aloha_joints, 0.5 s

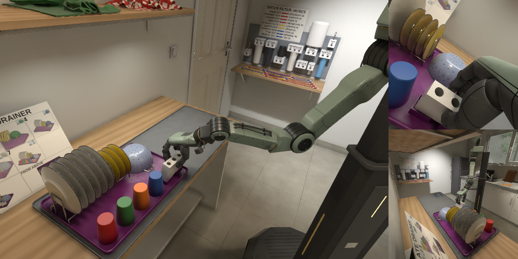R joints -98 32 74 -30 -69 46, 64 734 94, 4 18 -98, 57 80 18, 29, tips 20 32 148, 30 79 150, 8 80 149, -14 51 68. Torso joints 696. Base. Camera -712 765 726, 85 -11 -52, -8 -99 9
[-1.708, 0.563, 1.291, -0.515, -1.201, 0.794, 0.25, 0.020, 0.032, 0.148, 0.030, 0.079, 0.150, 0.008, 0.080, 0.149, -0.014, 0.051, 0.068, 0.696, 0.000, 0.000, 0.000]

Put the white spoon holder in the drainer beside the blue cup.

[-1.727, 0.583, 1.255, -0.560, -1.222, 0.803, 0.12, 0.021, 0.049, 0.144, 0.030, 0.070, 0.148, 0.008, 0.073, 0.147, -0.013, 0.050, 0.069, 0.696, 0.000, 0.000, 0.000]
